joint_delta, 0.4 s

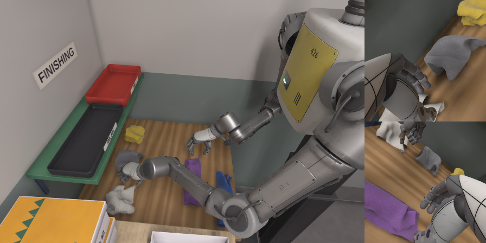R joints -14 15 -48 112 -30 -66 52, 376 -99 93, 2 0 -100, 100 0 2, 43, tips 14 22 134, 25 80 135, 6 81 135, -11 81 131. L joints 25 14 -47 71 3 -39 33, 663 68 63, 13 0 -99, -90 41 -12, 36, tips 14 -25 134, 25 -77 135, 6 -77 135, -11 -78 132. Torso joints 937. Base. Camera 437 574 885, 3 -75 -66, -100 -8 4

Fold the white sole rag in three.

R498500497560458487489492t500503500i500496500m500496500r500496500 L507502485482495518513499t500500500
